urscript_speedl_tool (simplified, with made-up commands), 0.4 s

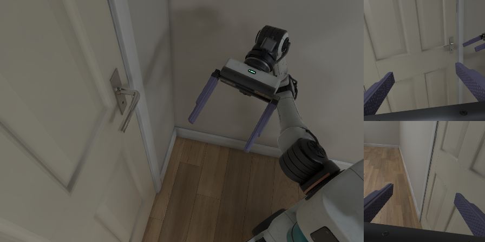R 82 548 323, -51 29 -81, -84 1 54, 128. L 240 499 -131, -80 7 60, 60 -3 80, 128. Camera 1592, 0 84 54, 100 1 0

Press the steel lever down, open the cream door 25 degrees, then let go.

right: speedl(in_tool([-0.023, 0.000, 0.007, 0.00, 0.00, 0.00]), a=5)
right: rq_move(0)
left: speedl(in_tool([-0.025, -0.001, 0.002, 0.00, 0.00, 0.00]), a=5)
left: rq_move(0)
